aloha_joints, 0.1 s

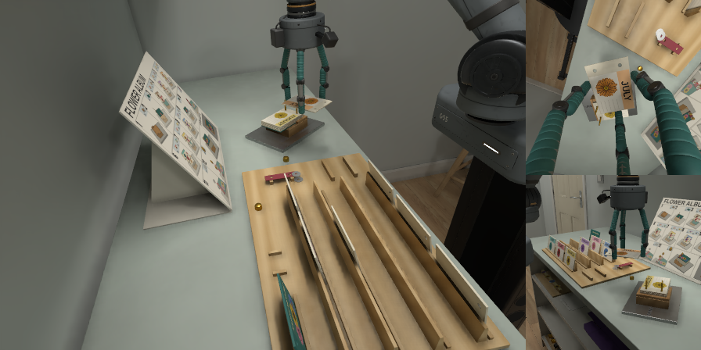R joints -41 97 32 87 -21 73 -55, 399 -235 136, 0 0 -100, 37 93 0, 87. Torso joints 748. Camera 606 514 461, -9 -81 -58, -98 17 -9
[-0.707, 1.698, 0.553, 1.511, -0.358, 1.270, -0.960, 0.68, 0.748]

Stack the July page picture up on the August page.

[-0.653, 1.655, 0.602, 1.419, -0.370, 1.318, -1.358, 0.59, 0.748]
